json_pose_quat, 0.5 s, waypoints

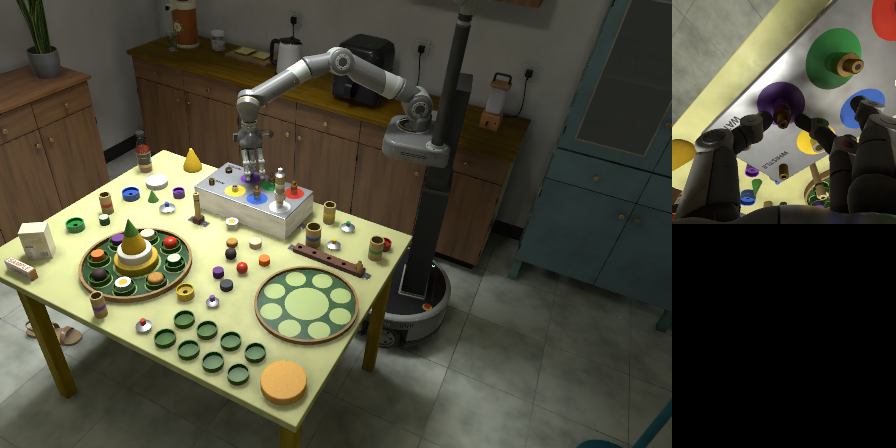R 675 364 1011, -2 6 -100, -56 83 6, 29, tips 0 -28 176, 30 95 176, 0 25 178, -30 99 175. Base. Camera -55 2080 2133, 16 -78 -60, -96 -25 8
{"arm": {"position": [0.675, 0.364, 1.011], "rotation": [0.002, 0.294, -0.955, -0.031], "gripper": 0.029, "thumb": [0.000, -0.028, 0.176], "index": [0.030, 0.095, 0.176], "middle": [0.000, 0.025, 0.178], "ring": [-0.030, 0.099, 0.175]}, "base": [0.000, 0.000, 0.000]}

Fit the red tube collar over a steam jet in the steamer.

{"arm": {"position": [0.627, 0.373, 1.099], "rotation": [0.006, 0.301, -0.953, -0.030], "gripper": 0.067, "thumb": [0.000, -0.046, 0.176], "index": [0.030, 0.123, 0.158], "middle": [0.000, 0.044, 0.178], "ring": [-0.030, 0.122, 0.159]}}
